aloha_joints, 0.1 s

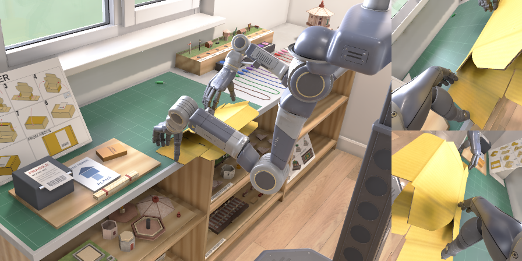R joints 7 39 -12 70 38 -99 -69, 525 -113 814, -2 -11 -99, 15 98 -11, 96, tips 15 -14 122, 21 109 123, 4 108 125, -13 108 121, -29 106 101. L joints 25 14 -14 94 26 -78 -37, 497 221 777, 1 0 -100, -89 46 -1, 77, tips 16 0 124, 21 -93 126, 5 -92 125, -12 -94 122, -27 -94 107. Torso joints 547. Base. Camera -292 1171 1572, 51 -70 -50, -78 -62 6
[0.443, 0.243, -0.247, 1.645, 0.453, -1.353, -0.644, 0.80, 0.016, 0.000, 0.124, 0.021, -0.093, 0.126, 0.005, -0.092, 0.125, -0.012, -0.094, 0.122, -0.027, -0.094, 0.107, 0.114, 0.673, -0.214, 1.225, 0.667, -1.722, -1.199, 1.00, 0.015, -0.014, 0.122, 0.021, 0.109, 0.123, 0.004, 0.108, 0.125, -0.013, 0.108, 0.121, -0.029, 0.106, 0.101, 0.547, 0.000, 0.000, 0.000]

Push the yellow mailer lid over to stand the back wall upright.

[0.444, 0.229, -0.247, 1.617, 0.452, -1.326, -0.661, 0.82, 0.015, -0.001, 0.125, 0.021, -0.094, 0.126, 0.004, -0.094, 0.126, -0.012, -0.094, 0.122, -0.027, -0.096, 0.106, 0.098, 0.663, -0.246, 1.237, 0.611, -1.720, -1.168, 1.00, 0.015, -0.014, 0.123, 0.022, 0.117, 0.118, 0.004, 0.108, 0.125, -0.013, 0.108, 0.121, -0.028, 0.106, 0.101, 0.546, 0.000, 0.000, 0.000]
